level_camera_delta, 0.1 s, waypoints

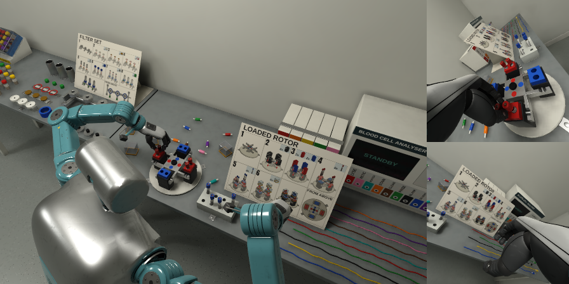R 160 781 401, 0 100 0, 71 0 71, 51, tips 15 14 124, 21 79 125, 4 80 125. L -228 967 853, 2 100 1, -100 2 -6, 15, tips 15 -32 124, 21 -61 125, 4 -63 125. Base. Camera 1092, 0 74 68, 100 0 0

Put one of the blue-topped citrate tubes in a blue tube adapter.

R500500500500500500501t500500500i500500500m500500500 L500499500500500500506t500503500i500497500m500497500 B500500500
